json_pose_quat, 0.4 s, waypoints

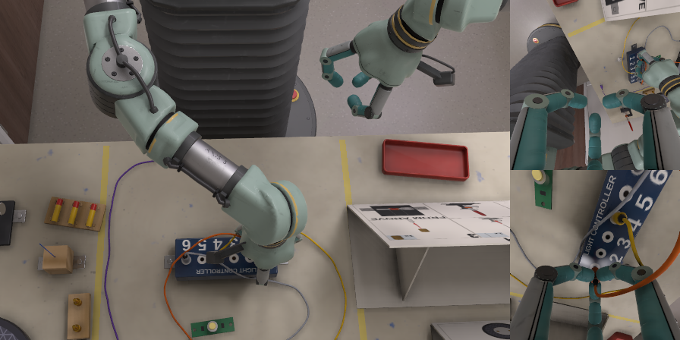R 586 63 55, -1 0 -100, -99 17 1, 7, tips 0 -10 131, 9 6 133, -12 7 133. L 396 183 285, 0 -34 -94, 98 17 -6, 25, tips 0 20 132, 18 -11 132, -18 -10 133. Base. Camera 840 8 1055, -38 4 -92, 3 100 3
{"right": {"position": [0.586, 0.063, 0.055], "rotation": [0.002, 0.646, -0.763, -0.002], "gripper": 0.007, "thumb": [0.000, -0.010, 0.131], "index": [0.009, 0.006, 0.133], "middle": [-0.012, 0.007, 0.133]}, "left": {"position": [0.396, 0.183, 0.285], "rotation": [0.113, 0.632, 0.755, -0.134], "gripper": 0.025, "thumb": [0.000, 0.020, 0.132], "index": [0.018, -0.011, 0.132], "middle": [-0.018, -0.010, 0.133]}, "base": [0.000, 0.000, 0.000]}

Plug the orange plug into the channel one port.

{"right": {"position": [0.586, 0.062, 0.047], "rotation": [0.003, 0.646, -0.763, -0.002], "gripper": 0.012, "thumb": [0.000, 0.007, 0.117], "index": [-0.016, -0.008, 0.109], "middle": [0.016, -0.006, 0.104]}, "left": {"position": [0.397, 0.183, 0.285], "rotation": [0.113, 0.631, 0.755, -0.134], "index": [0.018, -0.011, 0.133], "middle": [-0.018, -0.010, 0.132]}}
